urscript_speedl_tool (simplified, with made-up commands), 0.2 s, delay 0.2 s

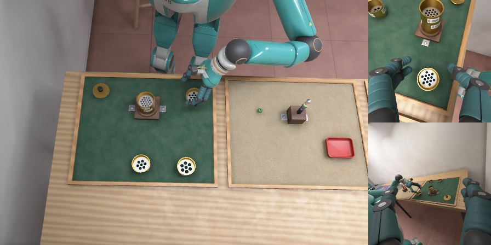R -357 808 792, 49 7 -87, -83 33 -44, 126, tips 0 -75 146, 12 74 147, -12 74 147. L 50 1048 501, -57 81 -15, -24 1 97, 72, tips 0 45 145, 12 -44 147, -12 -44 147. Base. Camera 1122, 3 94 35, 100 -3 0

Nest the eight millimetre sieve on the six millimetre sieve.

right: speedl(in_tool([0.000, 0.000, 0.000, 0.00, 0.00, 0.00]), a=5)
right: rq_move(0)
right: set_thumb([0.000, 0.000, 0.000])
right: set_index([0.000, 0.000, 0.000])
right: set_middle([0.000, 0.000, 0.000])
left: speedl(in_tool([-0.023, 0.000, -0.006, -0.01, 0.00, 0.05]), a=5)
left: rq_move(108)
left: set_thumb([0.000, 0.000, 0.000])
left: set_index([0.000, 0.000, 0.000])
left: set_middle([0.000, 0.000, 0.000])
set_base([0.000, 0.000, 0.00])
